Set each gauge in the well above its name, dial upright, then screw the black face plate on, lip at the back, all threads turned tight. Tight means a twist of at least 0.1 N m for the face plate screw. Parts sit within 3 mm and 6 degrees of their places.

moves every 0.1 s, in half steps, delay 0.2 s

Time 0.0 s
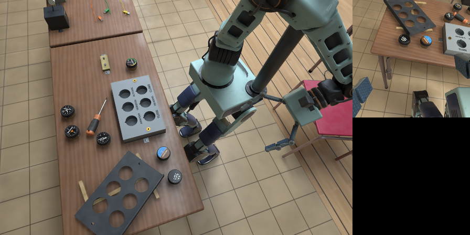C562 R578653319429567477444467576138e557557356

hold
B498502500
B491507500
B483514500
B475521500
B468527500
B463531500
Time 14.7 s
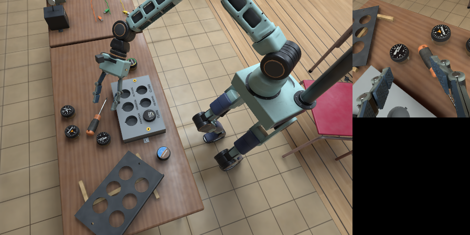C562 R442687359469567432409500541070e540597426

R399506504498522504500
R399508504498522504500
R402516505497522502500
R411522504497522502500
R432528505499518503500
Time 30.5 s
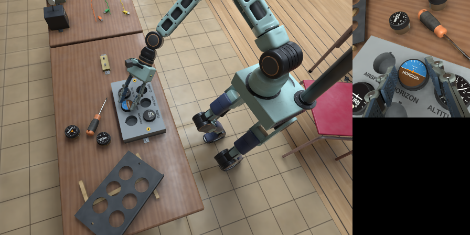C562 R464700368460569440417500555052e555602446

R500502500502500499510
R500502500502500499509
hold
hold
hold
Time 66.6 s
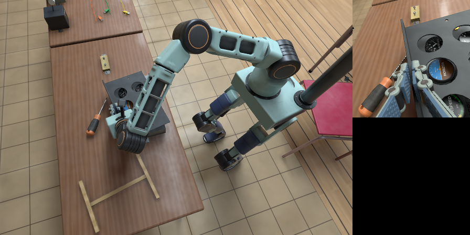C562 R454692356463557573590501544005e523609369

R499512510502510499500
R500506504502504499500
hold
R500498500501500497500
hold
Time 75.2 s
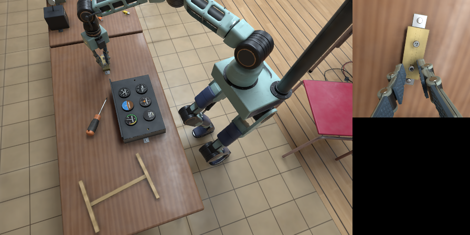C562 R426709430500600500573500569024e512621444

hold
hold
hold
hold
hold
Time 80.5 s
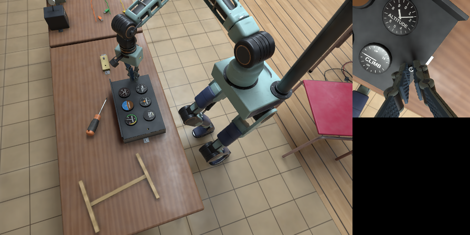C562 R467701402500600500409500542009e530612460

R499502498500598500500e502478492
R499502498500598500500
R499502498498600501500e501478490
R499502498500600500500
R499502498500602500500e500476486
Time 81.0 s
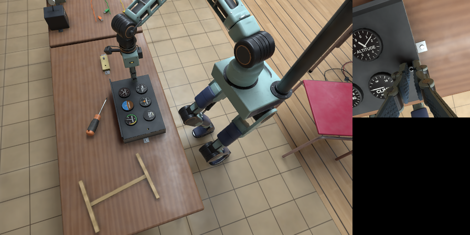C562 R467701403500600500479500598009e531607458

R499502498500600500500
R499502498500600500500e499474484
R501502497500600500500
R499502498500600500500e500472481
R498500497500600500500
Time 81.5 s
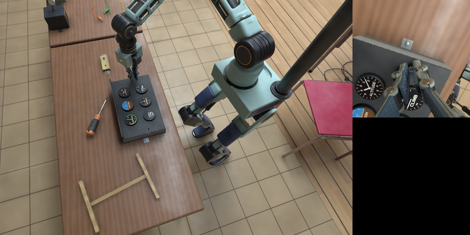C562 R467701403500600500568500574009e531600454

R498500497500598500500e501472478
R498500497501600502500
R498500497501600502500e500470474
R498500497500600500500
R498500497498592501500
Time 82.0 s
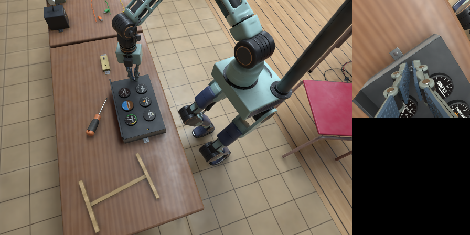C562 R467701403500600500599500487009e531591448

R498500497500556500500
R498500497500520500500
hold
hold
R498500497500498500515
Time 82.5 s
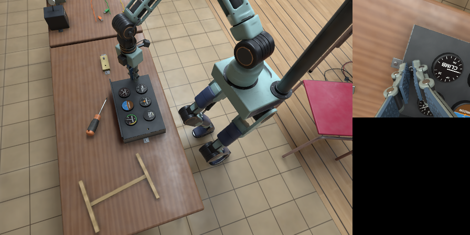C562 R467701403500600500578500438009e531586443

hold
hold
hold
hold
hold
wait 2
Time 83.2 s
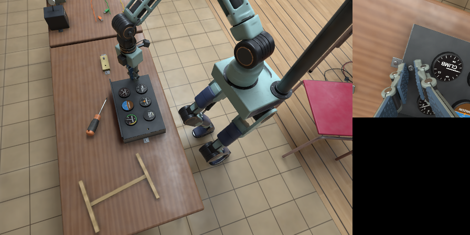C562 R467701402500600500578500438020e531586442

hold
hold
R496482505500496500500e507498507
R489466509500492500500e513496509
R474472523500486500500e505508511
R457488536500480500500e491524515
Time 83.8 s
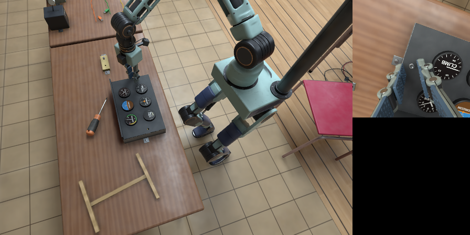C562 R466698403500600500580500440024e531586443

R440496552500474500500e481538519
R428500562500468500500
R423502565500464500500
R422502568501464502500
R423502569501466502500
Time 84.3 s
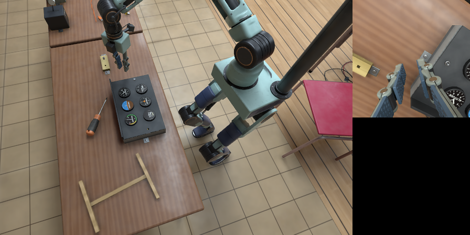C562 R451695416500600500592499460024e528593447

R424504567501466502500
R426510563501466502500
R430514558502468503500
R444520547502474503500
R462524533501480502500
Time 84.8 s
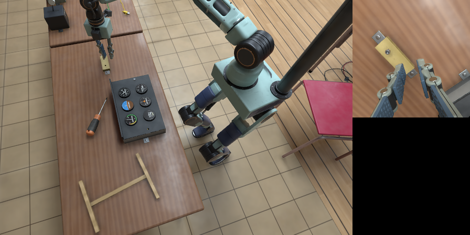C562 R431697434501600499600499492024e517609446

R475526520503484501500
R486526511503488501500
R493516504
hold
R499498498501500502500
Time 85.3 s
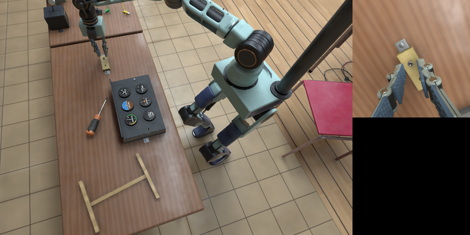C562 R423704441501600500600499508024e510621441

hold
R500500500
R500502500
R500512500
R500522500
R500524500
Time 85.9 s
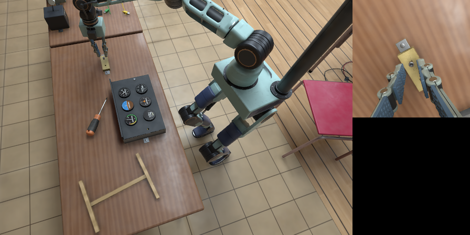C562 R423704441500600500600500508024e510621441

R500518500
R500510500
hold
hold
R500500500498500501476
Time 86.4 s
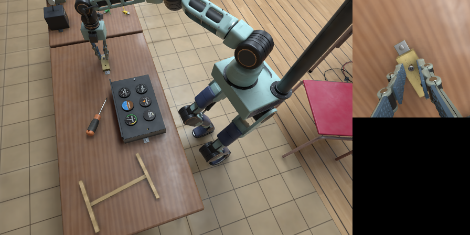C562 R423709441500600500600500508024e509623441

hold
R500500500500500500500
hold
hold
hold
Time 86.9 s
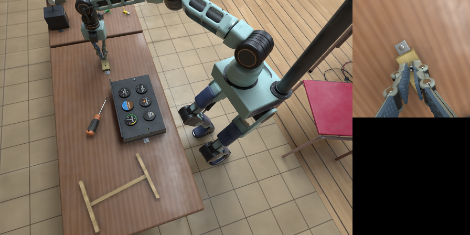C562 R423709441500600500600500508010e510623441

hold
hold
R500480500
R502458499500496500500
R506444491500488500500
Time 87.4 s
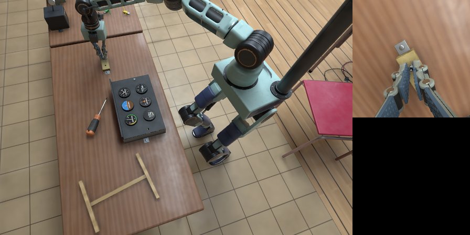C562 R423708441500600500600500508009e510623441

R512442481500480500500
R527442460500472500500e524458516
R542444438500468500500
R549458424499464498500
R554472417499464498500
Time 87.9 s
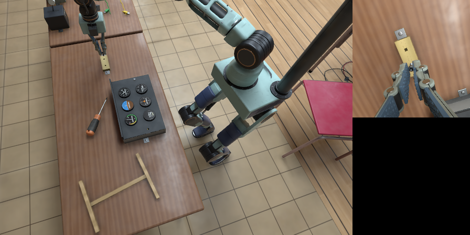C562 R427693434499600500597501526009e513614443

R556486413499464498500
R556492413499464498500
R557498410499464498500e513480501
R556500413499464498500
R556500413499464498500
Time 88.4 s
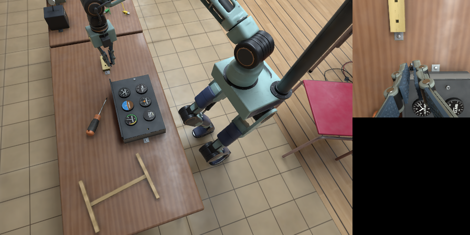C562 R442687411499600501582501557009e521601445

R556500413499464498500
R557500410499464498500e497490488
R556500413499464498500
R555502414499464498500
R555500411499464498500
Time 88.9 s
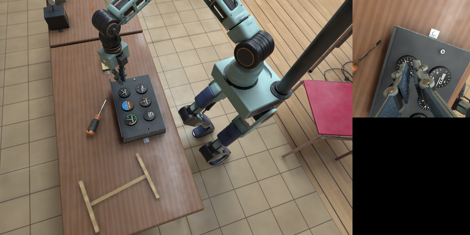C562 R458687386499600501558500581009e523596443

R556500413499464498500e482498476
R556500413499464498500e479502473
R556502416499466498500e479500466
R556504413499464498500e476502461
R554510417499466498500e473506458
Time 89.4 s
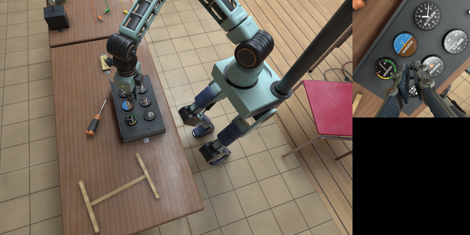C562 R473687362499600500527500596009e519594436

R548516423497468499500e473508458
R538520441498474501500e476512465
R527522460500480500500
R516526476499486498500
R508526486499482498500
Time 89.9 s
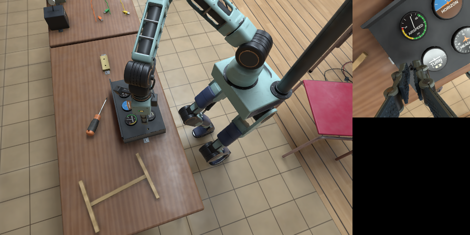C562 R486691342499600500498500600009e512595424

R503516493498448501500
R502504499498412501500e489530512
R501500502500394500500
R498500501500390500500e489536512
R499500498500390500500
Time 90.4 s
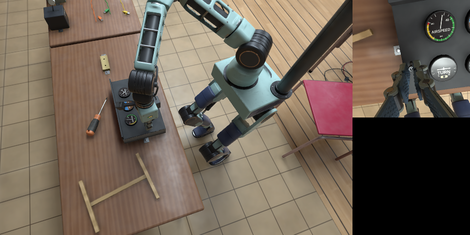C562 R488695340500600499450501586009e508601422

R498500501501392502500e491532508
R500500500501392502500
R501500502500398500500
R500500500500438500500e495518503
R500500500500478500500
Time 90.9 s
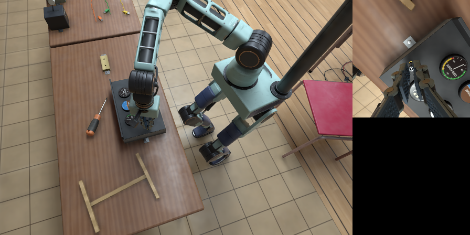C562 R488695339499600499400499500009e505610425

hold
hold
R500504500
R500508500
R500508500
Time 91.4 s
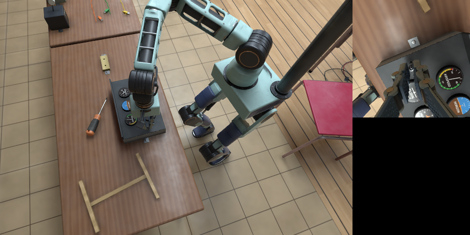C562 R488695340500600499402499482009e504612426

R500508500
R500510500
R500510500
R500510500
R500510500502500499500
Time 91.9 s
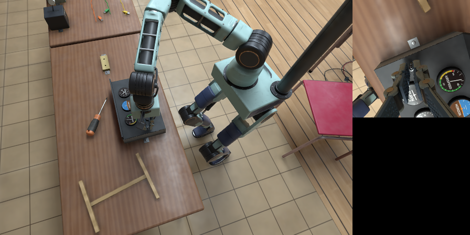C562 R488697339499600499402499482009e504613426

hold
hold
R500500500
R500494500
hold
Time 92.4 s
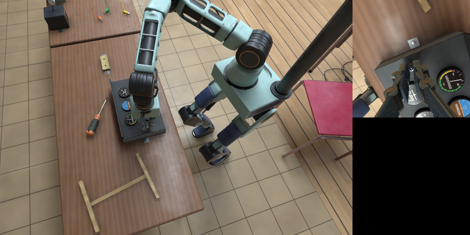C562 R488697339499600500402499482009e504613425

R500502500
R500506500
hold
R500502500
R500504500
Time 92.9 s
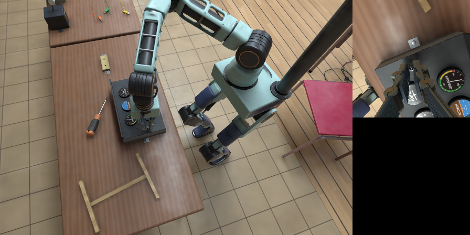C562 R488697339500600500402500482009e504612425

R500506500
R500506500
hold
hold
R500500500
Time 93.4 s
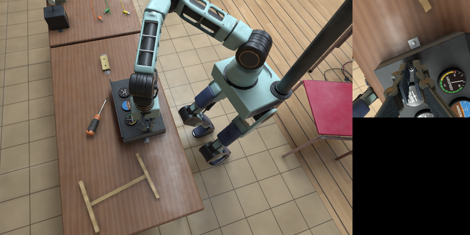C562 R488699339500600500402500482009e504613425

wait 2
R500506500
R500510500
R500512500
R500510500
R499506498
hold
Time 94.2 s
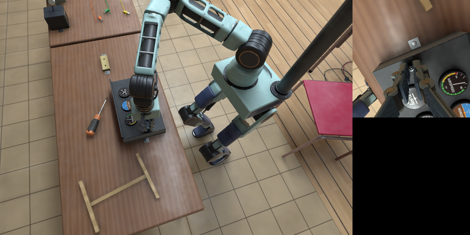C562 R488701340500600500402500482009e504614425

hold
R499504498500546500500e500498500
R499504498498592501500
R499504498498610501500e506478494
R499504498500610500500
R499504498500608500500e505476490
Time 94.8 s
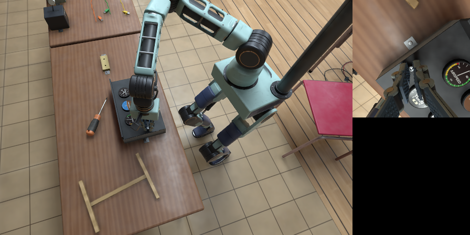C562 R488701340500600500401500515009e504612424

R499504498500608500500
R499504498500612500500e507474489
R499504498500610500500
R499502498500610500500e509472487
R501502497500610500500
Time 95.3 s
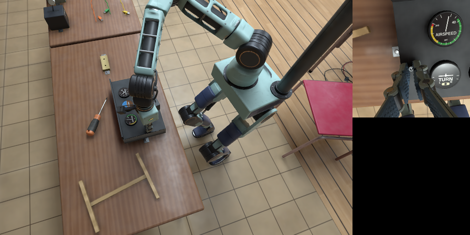C562 R488701340500600500462500593009e506605422

R501502497500610500500e509470485
R501502497500610500500
R501502497500608500500e512468481
R500502496500608500500
R500502496500610500500e514468477
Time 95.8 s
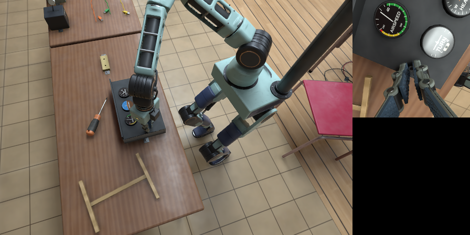C562 R488701340500600500560500580009e509596418

R498502497500602500500
R498502497498564501500
hold
R498502497500504500500
hold
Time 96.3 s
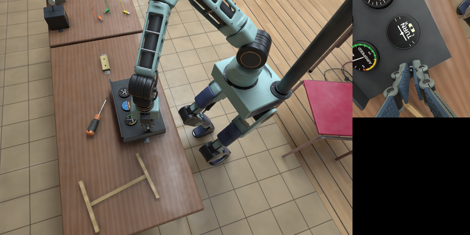C562 R488701340500600500600500504009e513588413

hold
R498502497498498501515
hold
hold
hold
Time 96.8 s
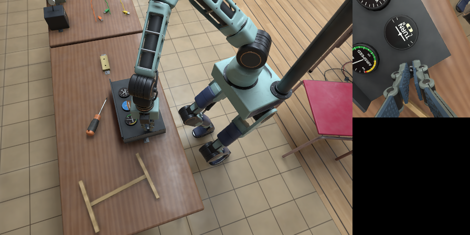C562 R488701340500600500600500502009e513588413

hold
hold
R500500500500454500500e489520512
R500500500500408500500
R500500500500392500500e483536522
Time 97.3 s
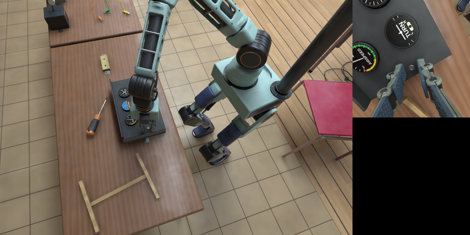C562 R488701339499600499600501507024e513588413

R500500500501390502500
R500500500501392502500e486536518
R500500500500392500500
R500502500500392500500
R500500500500392500500e490532514
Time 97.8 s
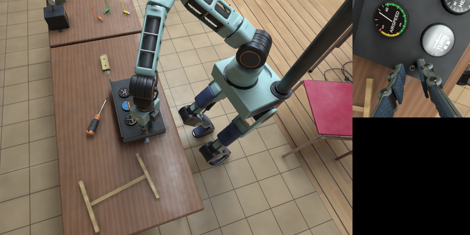C562 R488701339499600499546501589024e508597419

R500500500500392500500
R501502502500390500500e490532511
R500500500501392502500
R500500500501392502500e491528508
R500500500500392500500
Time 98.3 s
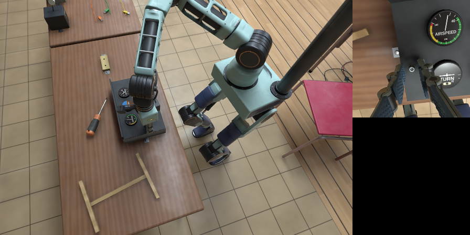C562 R488701340500600499447500585024e506606423

R500500500500390500500e493530507
R500500500500390500500
R500502500502392499500e493524504
R500500500500390500500
R502500499500392500500e495524503
